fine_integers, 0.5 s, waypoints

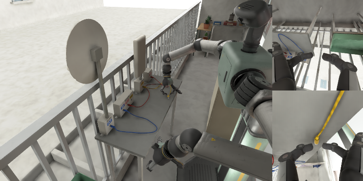R 414 -347 23, -16 45 -88, -97 -24 6, 22, tips 0 -21 129, 23 101 131, 0 19 131, -23 102 129. L 443 400 169, 43 -29 -86, 34 93 -14, 22, tips 0 21 129, 23 -101 131, 0 -19 131, -23 -103 129. Base. Camera 386 882 866, 21 -81 -55, -97 -23 -3
41402,-34741,2331,-22088,17455,6126,2211,0,-2067,12908,2303,10097,13070,0,1915,13055,-2303,10235,12905,44340,39950,16873,4148,25999,-3131,2229,0,2065,12881,2303,-10089,13075,0,-1934,13085,-2303,-10282,12903,0,0,0

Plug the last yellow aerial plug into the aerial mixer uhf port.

41427,-34576,-162,-22086,17465,6116,2268,0,-2125,12930,2303,10322,12850,0,1954,13038,-2303,10171,12976,44377,39981,16873,4041,26031,-3207,2236,0,2065,12889,2303,-10280,12882,0,-1934,13085,-2303,-10200,12971,-8,18,1
